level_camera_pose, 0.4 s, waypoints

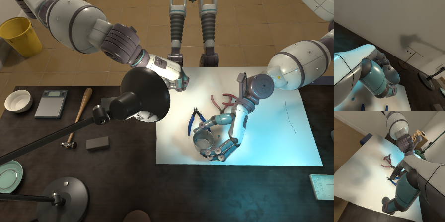R -22 636 459, 3 100 0, 99 -3 -13, 40, tips 22 17 146, 22 99 147, 8 54 93. L 86 661 263, -90 39 -20, -22 0 98, 54, tips 22 -20 153, 30 -94 154, 6 -95 153. Camera 741, -4 87 50, 100 5 0
R495659365503600500599497487040t500500500i500500500m500500500 L522665316410539480478500598054t500500500i500500500m500500500

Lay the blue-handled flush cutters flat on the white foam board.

R479655370503600500596497474044t499497506i500503507 L507666315409537483481500598039t501491499i500507499m500502500
